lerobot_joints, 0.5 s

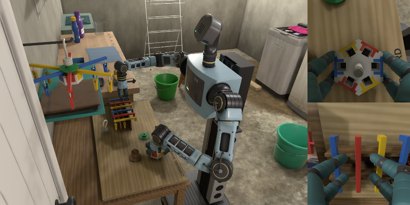R joints 20 70 -21 106 72 -95 -68, 424 -400 917, 0 0 -100, -1 100 0, 35, tips 19 -25 131, 19 26 131, -19 25 131, -19 -25 131. L joints 12 36 -41 123 -127 86 -135, 324 60 835, -6 -42 -91, -99 15 0, 66, tips 19 41 131, 19 -42 131, -19 -41 131, -19 41 131. Torso joints 721. Base. Camera 612 944 1750, -24 -80 -54, -96 28 1
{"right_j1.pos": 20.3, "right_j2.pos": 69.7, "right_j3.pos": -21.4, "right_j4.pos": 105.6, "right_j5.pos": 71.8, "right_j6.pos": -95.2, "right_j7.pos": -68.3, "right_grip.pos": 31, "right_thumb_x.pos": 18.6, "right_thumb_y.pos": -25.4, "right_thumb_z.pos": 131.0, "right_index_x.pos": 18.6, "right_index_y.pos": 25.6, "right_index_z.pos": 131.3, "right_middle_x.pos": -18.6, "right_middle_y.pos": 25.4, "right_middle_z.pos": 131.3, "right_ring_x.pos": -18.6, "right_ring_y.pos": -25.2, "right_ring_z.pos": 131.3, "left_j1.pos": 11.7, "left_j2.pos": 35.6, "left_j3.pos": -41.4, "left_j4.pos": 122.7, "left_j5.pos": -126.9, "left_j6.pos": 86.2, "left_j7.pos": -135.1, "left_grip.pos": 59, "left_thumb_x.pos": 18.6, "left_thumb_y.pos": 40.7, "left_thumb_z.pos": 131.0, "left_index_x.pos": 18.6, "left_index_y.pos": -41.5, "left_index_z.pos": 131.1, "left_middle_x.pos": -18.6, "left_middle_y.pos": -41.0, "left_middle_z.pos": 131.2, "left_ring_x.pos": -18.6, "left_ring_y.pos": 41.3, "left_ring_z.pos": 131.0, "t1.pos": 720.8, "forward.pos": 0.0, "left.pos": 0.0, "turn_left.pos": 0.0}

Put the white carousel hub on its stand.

{"right_j1.pos": 20.3, "right_j2.pos": 69.7, "right_j3.pos": -21.4, "right_j4.pos": 105.7, "right_j5.pos": 71.8, "right_j6.pos": -95.1, "right_j7.pos": -68.3, "right_grip.pos": 31, "right_thumb_x.pos": 18.6, "right_thumb_y.pos": -25.6, "right_thumb_z.pos": 131.1, "right_index_x.pos": 18.6, "right_index_y.pos": 25.9, "right_index_z.pos": 131.4, "right_middle_x.pos": -18.6, "right_middle_y.pos": 25.8, "right_middle_z.pos": 131.4, "right_ring_x.pos": -18.6, "right_ring_y.pos": -25.6, "right_ring_z.pos": 131.3, "left_j1.pos": 21.7, "left_j2.pos": 24.9, "left_j3.pos": -36.0, "left_j4.pos": 118.6, "left_j5.pos": -135.8, "left_j6.pos": 93.9, "left_j7.pos": -105.6, "left_grip.pos": 46, "left_thumb_x.pos": 18.6, "left_thumb_y.pos": 23.2, "left_thumb_z.pos": 129.2, "left_index_x.pos": 18.6, "left_index_y.pos": -14.0, "left_index_z.pos": 126.9, "left_middle_x.pos": -18.6, "left_middle_y.pos": -14.6, "left_middle_z.pos": 126.9, "left_ring_x.pos": -18.6, "left_ring_y.pos": 15.3, "left_ring_z.pos": 126.9, "t1.pos": 721.7, "forward.pos": -0.1, "left.pos": 0.1, "turn_left.pos": 0.0}
